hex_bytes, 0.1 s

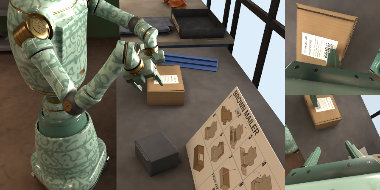R 30 602 980, 42 82 38, 91 -38 -17, 80. L 62 706 1218, 17 98 -10, -99 17 0, 0. Base. Camera 794, 0 55 83, 100 0 0

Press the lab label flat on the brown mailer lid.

80080080080080080044D7A97E47128198227FCDD1800800800
